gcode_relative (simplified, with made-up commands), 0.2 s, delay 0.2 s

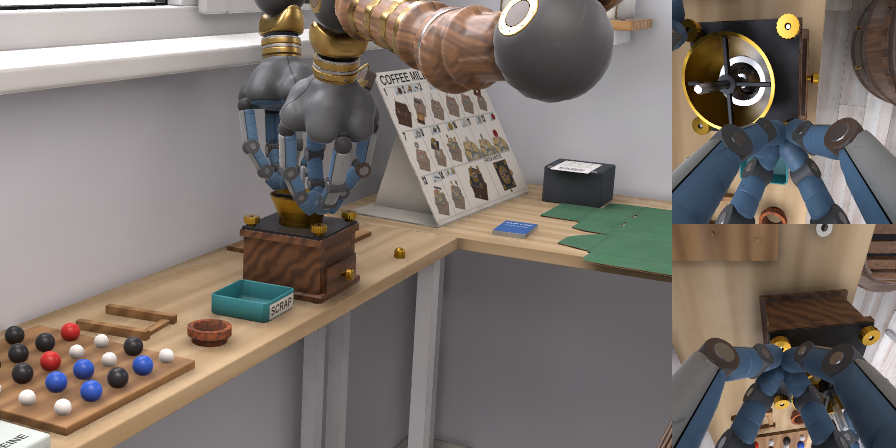R 608 14 143, -15 21 -97, -61 75 25, 7, tips 0 -14 178, 9 0 177, -1 12 180, -10 -2 178. L 509 132 143, 15 -22 -96, -78 -63 2, 7, tips 0 14 180, 10 1 181, 2 -13 181, -7 0 177. Camera 7 1529 461, 32 -92 -23, -94 -33 4

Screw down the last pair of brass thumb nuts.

T1 G91 G1 X0.1 Y0.6 Z-1.3 A2.7 B-4.5 C19.6 S0.0
T2 G91 G1 X0.2 Y-0.3 Z-2.0 A-2.7 B4.5 C19.9 S0.0
